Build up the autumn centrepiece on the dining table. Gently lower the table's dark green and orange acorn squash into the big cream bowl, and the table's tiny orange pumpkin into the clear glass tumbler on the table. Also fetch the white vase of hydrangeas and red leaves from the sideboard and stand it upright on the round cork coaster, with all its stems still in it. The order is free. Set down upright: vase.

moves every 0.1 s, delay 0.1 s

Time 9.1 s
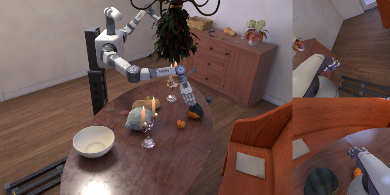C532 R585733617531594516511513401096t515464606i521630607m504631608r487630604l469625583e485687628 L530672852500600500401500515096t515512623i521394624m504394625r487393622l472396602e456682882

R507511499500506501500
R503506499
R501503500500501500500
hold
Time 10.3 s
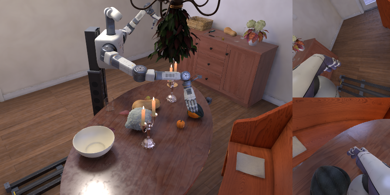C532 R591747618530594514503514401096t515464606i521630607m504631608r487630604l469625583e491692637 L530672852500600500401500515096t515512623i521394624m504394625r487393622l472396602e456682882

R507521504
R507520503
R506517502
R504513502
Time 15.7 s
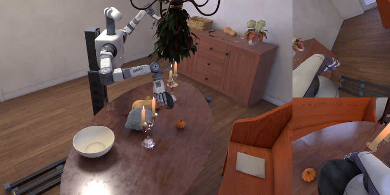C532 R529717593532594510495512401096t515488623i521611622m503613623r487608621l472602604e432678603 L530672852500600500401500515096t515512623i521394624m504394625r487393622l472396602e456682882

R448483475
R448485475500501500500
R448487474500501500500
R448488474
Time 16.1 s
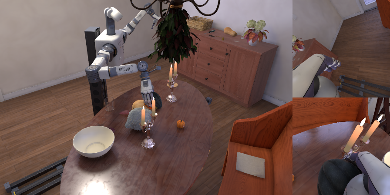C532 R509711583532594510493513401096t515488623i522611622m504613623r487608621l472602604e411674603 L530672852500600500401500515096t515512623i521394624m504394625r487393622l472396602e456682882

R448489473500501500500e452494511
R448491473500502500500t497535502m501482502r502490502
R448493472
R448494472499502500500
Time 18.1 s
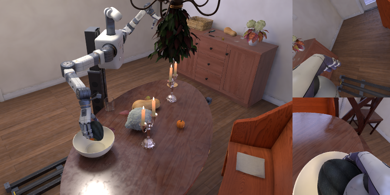C532 R425733529534594505483512402096t515488623i521610622m504612623r487608621l472602604e370678623 L530672852500600500401500515096t515512623i521394624m504394625r487393622l472396602e456682882

R498510499500501500500t498533502r502488503
hold
R500499501
hold
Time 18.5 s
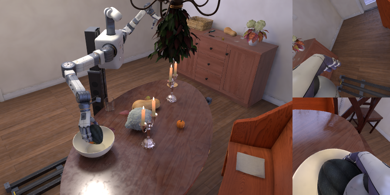C532 R424736528534594505482512402096t515488623i521610622m504612623r487608622l472602604e370678622 L530672852500600500401500515096t515512623i521394624m504394625r487393622l472396602e456682882

hold
hold
hold
R499497501
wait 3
R500503501
R500510501e501506499
R500516501e502508498
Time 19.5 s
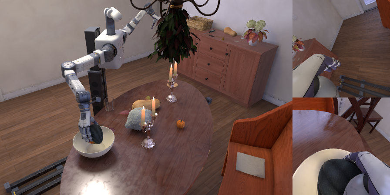C532 R424737529534594505482512402096t515488623i521610622m504612623r487608622l472602604e370679622 L530672852500600500401500515096t515512623i521394624m504394625r487393622l472396602e456682882

R500520501e502507499
R500521501e502506499
R499521501t498532502i498473505m502482502r503487502
R499517501
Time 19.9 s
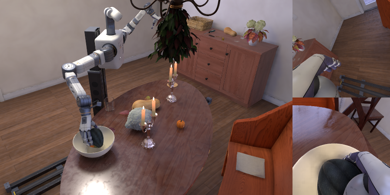C532 R424746529534594505482512402096t515488623i521610622m504612623r487608622l472602604e371682622 L530672852500600500401500515096t515512623i521394624m504394625r487393622l472396602e456683882

R500512501
R500509501
R500507500
R500506500
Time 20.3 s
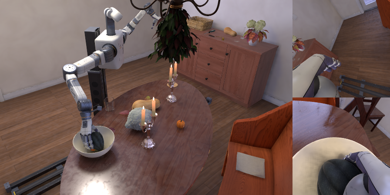C532 R424752529534594505482512402096t516488623i521610622m504612623r487607621l472602604e372683621 L530672852500600500401500515096t515512623i521394624m504394625r487393622l472396602e456682882

R500505501t496532502r503488503
R499502501
hold
hold
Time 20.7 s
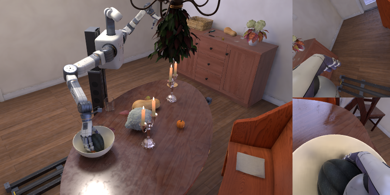C532 R424754529534594505482512402096t516488623i521610622m504612623r487608622l472602604e373683621 L530672852500600500401500515096t515512623i521394624m504394625r487393622l472396602e456682882

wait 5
R500500500t498515503i498487504m501491502r501494502
Rt500501500i500500501m500500501r500500501l500501500
R500500501t500498500i500502499m500502499r500502499l500502499
Rt500496499i500503497m500504497r500504497l500503498
Rt500492497i500508493m500509492r500510493l500511492
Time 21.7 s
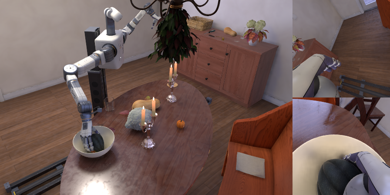C532 R424754529534594505482511402096t516485622i522614621m504614623r487609621l472603603e373683620 L530672852500600500401500515096t515512623i521394624m504394625r487393622l472396602e456682882

Rt500481488i499517484m500516486r500518487l499515488
Rt501483488i500516485m500509492r500514489
Rt499491492i500506495m500503497r500507494
Ri500497503l499504496
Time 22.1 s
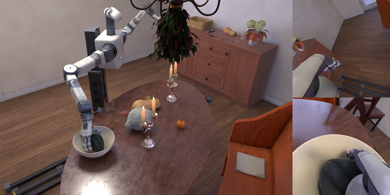C532 R424754529534594505482512402096t516468612i521630606m504627611r487626609l472616593e373683621 L530672852500600500401500515096t515512623i521394624m504394625r487393622l472396602e456682882

Rt499501500i500495505l499504496
R500496500i500497503l499504496
R500489500l499504496
R500479500e496497503
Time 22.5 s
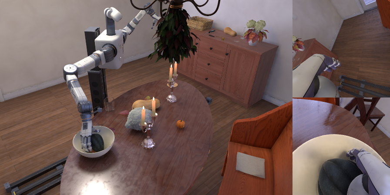C532 R424753529534594505482512402096t515468610i521625611m504626612r487626608l471620589e372683621 L530672852500600500401500515096t515512623i521394624m504394625r487393622l472396602e456682882

R500471500e494495505
R500466500e494492505
R500467500e497491501
R501472500e498492501
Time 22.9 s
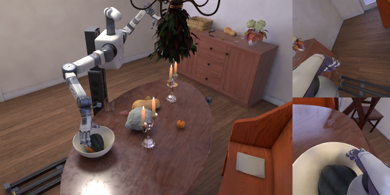C532 R424742529534594505482511402096t515468611i521625611m504626612r487626608l470622587e370680622 L530672852500600500401500515096t515512623i521394624m504394625r487393622l472396602e456682882

R500480500e499495500
R500488500
R500495500
hold
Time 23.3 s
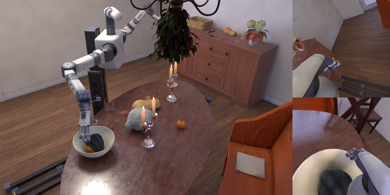C532 R424735529534594505482512402096t515468611i521625611m504626612r487626608l470622587e370678622 L530672852500600500401500515096t515512623i521394624m504394625r487393622l472396602e456682882

hold
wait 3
R500500499
hold
hold
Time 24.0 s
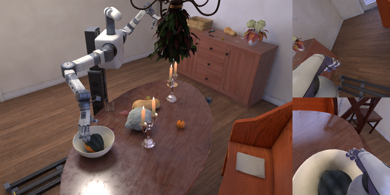C532 R424734529534594505482512402096t515468611i521625611m504626612r487626608l470622587e370678622 L530672852500600500401500515096t515512623i521394624m504394625r487393622l472396602e456682882

hold
Ri500499501m500498501
Rt500504504i498495505m500484505r500491504l500498502
Rt502510508i496488509m500444498r500455507l501482513
Rt501516510i495484510m501430477r502423484l505441514
Rt502515508i496486508m503443458r503432459l508424486
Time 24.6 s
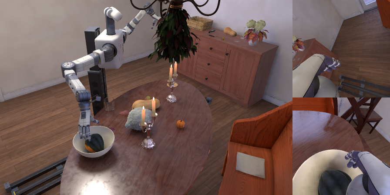C532 R424734529534594505482512402096t516477618i517614620m505570609r483575613l471595603e370678622 L530672852500600500401500515096t515512623i521394624m504394625r487393622l472396602e456682882

Rm501474467r507465454l508443457
Rt499505502r502492478l507477463
Rm501498495r500499491l502498481
Rr500500496
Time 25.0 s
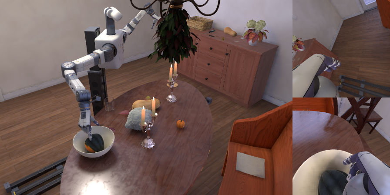C532 R424734529534594505482512402072t516488623i515606624m506544575r491540569l479539563e370678622 L530672852500600500401500515096t515512623i521394624m504394625r487393622l472396602e456682882

R501500502t499514502i500485502
R505497506t499517502i500482502l500500499
R512493513500500501500i500485501
R521488522499499502500t500509500i500489500
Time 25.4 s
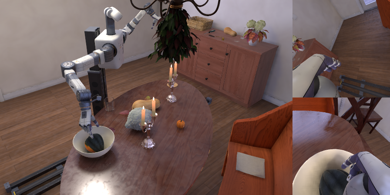C532 R426733531534594505482512402048t515503625i515589626m507544574r491540566l479539560e369677623 L530672852500600500401500515096t515512623i521394624m504394625r487393622l472396602e456682882

R529485530t500509499i500489500e495493504
R536483534500499502500t500509500i500489500
R540484535500499502500t500510500i500488500
R543485536500498503500t500510500i500487500e506492495
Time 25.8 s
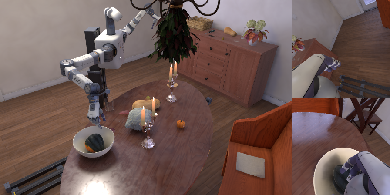C532 R437728542531595504482510402032t515513625i515576626m507544574r491540566l479539560e368675624 L530672852500600500401500515096t515512623i521394624m504394625r487393622l472396602e456682882

R544487535500498503500t500509500i500494500e511496491
R546488533499498502500t500510500i500494500e515496488
R547490532499498502500t500501499i500495499e519499485
R548492531500498502500t501512497i502484496m500500498r499500498l500500498
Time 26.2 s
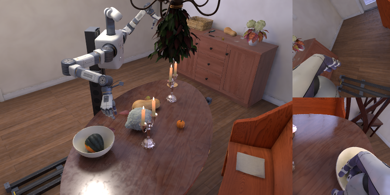C532 R457722557527596503485508401015t515525625i515565626m507544574r491540566l479539560e374672619 L530672852500600500401500515096t515512623i521394624m504394625r487393622l472396602e456682882

R549493529500499502500t500503499i500497499m499500500r499500500l500500499
R550495529500499503500t501514497i502490497m500500499r500500499l500500499
R552496528t500497501i499507502m500500501r500500501l500500501
R552498527500498502500t500501500i500501500e545506479
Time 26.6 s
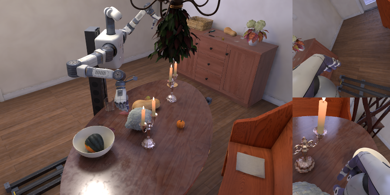C532 R477720569524597503486507401001t516534622i517556623m506544573r490540565l479539559e387672611 L530672852500600500401500515096t515512623i521394624m504394625r487393622l472396602e456682882

R552499525499498503500t499496502i498508502
R553500523499498503500
R554502523499499503500
R555504522499499502500
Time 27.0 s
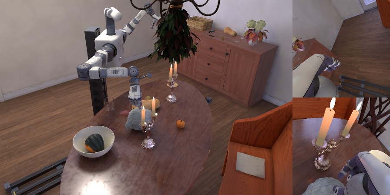C532 R498720578520598503488505401009t515530624i515563625m506544574r490540566l478539560e407674604 L530672852500600500401500515096t515512623i521394624m504394625r487393622l472396602e456682882

R554505521499498502500i500501500
R554507519500498503500
R555509517499498503500
R555511516499498503500e560507505
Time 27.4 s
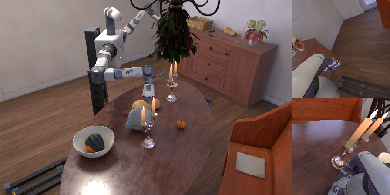C532 R519723586517599503490504401009t515530624i515564625m506544574r490540566l478539560e431678602 L530672852500600500401500515096t515512623i521394624m504394625r487393622l472396602e456682882

R555513515499498503500e557504509
R554515512499499503500e555505513
R553518510499498503500
R553522507498498503500
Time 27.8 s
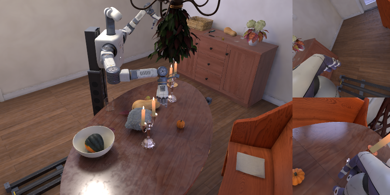C532 R541729591512599502492503400009t515530624i515564625m506544574r490540566l478539560e454681607 L530672852500600500401500515096t515512623i521394624m504394625r487393622l472396602e456683882

R550525504498498503500
R545530500498498503500
R537531496499498503500
R526529492499498503500
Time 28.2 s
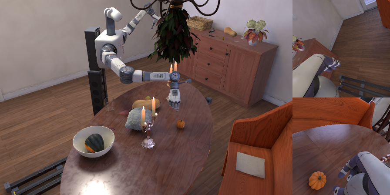C532 R559739591507600501495501400009t515530624i515564625m506544574r490540566l478539560e473685618 L530672852500600500401500515096t515512623i521394624m504394625r487393622l472396602e456682882

R516525491498498503500
R508519492
R504512494499499501500
hold
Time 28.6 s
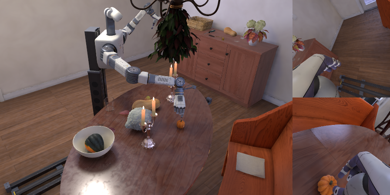C532 R563747588504600499497499400009t515530624i515564625m506544574r490540566l478539560e480688623 L530672852500600500401500515096t515512623i521394624m504394625r487393622l472396602e456682882

R500502499500500500500
hold
hold
R500501499500502500500
R500502499500505500500
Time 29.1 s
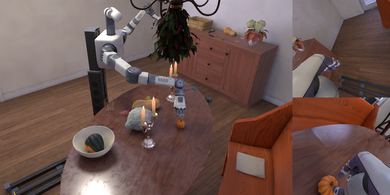C532 R563748588504600499497499400009t515530624i515564625m506544574r490540566l478539560e480688624 L530672852500600500401500515096t515512623i521394624m504394625r487393622l472396602e456682882

R500505499500509500500
R500507499500511500500
R500509498500512501500
R501510499500511501500
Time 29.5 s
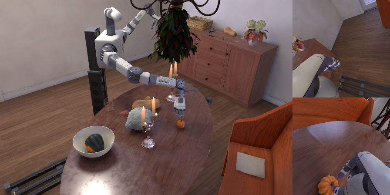C532 R563750587503600499485499401009t515530624i515564625m506544574r490540566l478539560e485690628 L530672852500600500401500515096t515512623i521394624m504394625r487393622l472396602e456682882

R501511499500509500500
R501511499500506500500
R500510499500503500500
R500509500
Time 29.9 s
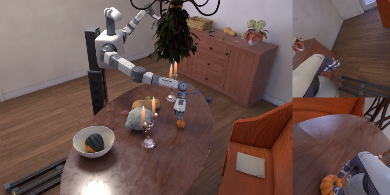C532 R564754587503600499474500404009t515530624i515564625m506544574r490540566l478539560e490692634 L530672852500600500401500515096t515512623i521394624m504394625r487393622l472396602e456682882

hold
R500502500
hold
R500500499500501500500
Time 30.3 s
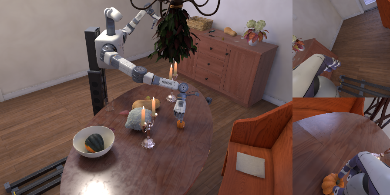C532 R564756587503600499473500404009t515530624i515564625m506544574r490540566l478539560e490693635 L530672852500600500401500515096t515512623i521394624m504394625r487393622l472396602e456682882

hold
R500500500
Rt500505500i500496500
hold
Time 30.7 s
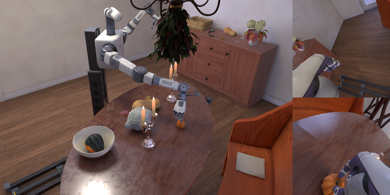C532 R564756587503600499473500404008t515531625i515563625m506544574r490540566l478539560e490693635 L530672852500600500401500515096t515512623i521394624m504394625r487393622l472396602e456682882

R500500500t500505500i500495500
Rt500505500i500495500
Rt500505500i501495500
Rt500505500i501495500
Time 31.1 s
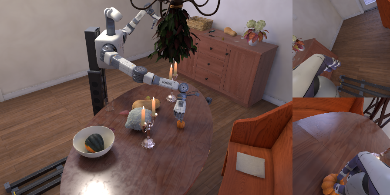C532 R564756587503600499473500404000t515536625i516557626m506544574r490540566l478539560e490693635 L530672852500600500401500515096t515512623i521394624m504394625r487393622l472396602e456682882

Rt500503499i500497499
Rt501507497i501493497m500500498r500500498l501500498
Rt501508497m500500497r500500497
Rt501509497i501492497m500500497r500500497l501500497
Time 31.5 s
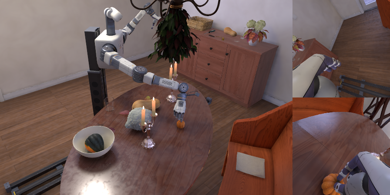C532 R564756587503600499473500404000t515537624i516556625m506544572r490540564l479539558e490693635 L530672852500600500401500515096t515512623i521394624m504394625r487393622l472396602e456682882

Ri501492498m500500497r500500497
Rm500500497r500500497l501500497
Rt501508498m500500497r500500497
hold
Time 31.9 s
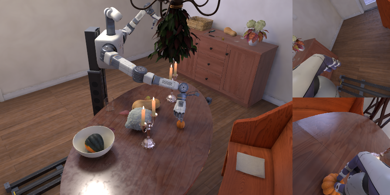C532 R564756587503600499473500404000t515537624i516556626m507544568r490540560l479539555e490693635 L530672852500600500401500515096t515512623i521394624m504394625r487393622l472396602e456682882

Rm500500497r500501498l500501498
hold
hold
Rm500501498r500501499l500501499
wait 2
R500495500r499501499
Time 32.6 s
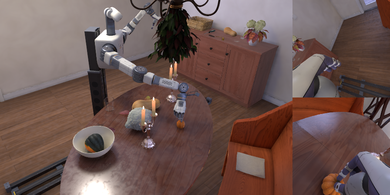C532 R564756587503600499473500404000t515537625i516556626m507545564r490541558l479541552e490693635 L530672852500600500401500515096t515512623i521394624m504394625r487393622l472396602e456682882

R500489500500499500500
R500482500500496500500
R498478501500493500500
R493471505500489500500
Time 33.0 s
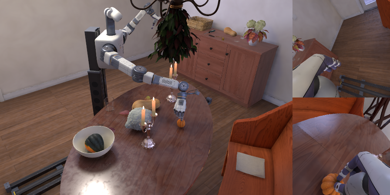C532 R564751587503600499476500403000t515541624i517553625m507545564r490542558l479541552e487690631 L530672852500600500401500515096t515512623i521394624m504394625r487393622l472396602e456682882

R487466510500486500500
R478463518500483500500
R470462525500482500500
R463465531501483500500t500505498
